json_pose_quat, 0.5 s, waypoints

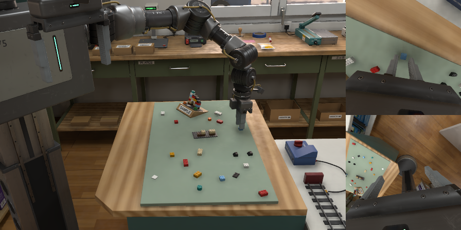R 455 -41 1362, 0 0 -100, 0 -100 0, 110. L 353 681 900, 0 0 -100, 81 -59 0, 28. Base. Camera 970 -316 1545, -63 63 -46, 72 70 -3
{"right": {"position": [0.455, -0.041, 1.362], "rotation": [0.000, 1.000, 0.000, 0.000], "gripper": 0.110}, "left": {"position": [0.353, 0.681, 0.900], "rotation": [0.001, 0.892, 0.451, 0.002], "gripper": 0.028}, "base": [0.000, 0.000, 0.000]}

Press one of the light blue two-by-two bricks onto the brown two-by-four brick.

{"left": {"position": [0.352, 0.682, 0.888], "rotation": [0.000, 0.893, 0.450, 0.000], "gripper": 0.007}}
